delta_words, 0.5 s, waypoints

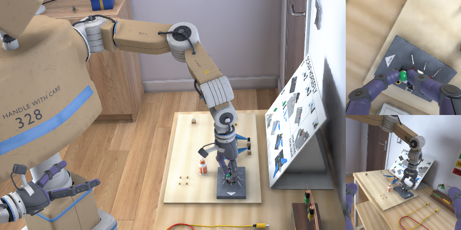R -298 701 869, 73 7 68, 68 -15 -72, 126, tips 0 -74 146, 0 74 147. L 75 956 1120, 3 100 2, -45 -1 89, 5, tips 0 11 144, 0 -11 145. Base. Camera 1030, -5 54 84, 100 10 0

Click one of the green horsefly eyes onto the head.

R right 0 tipaway 0 L up 2 away 2 tipleft 1 open 3t500502500i500499500 B500500500
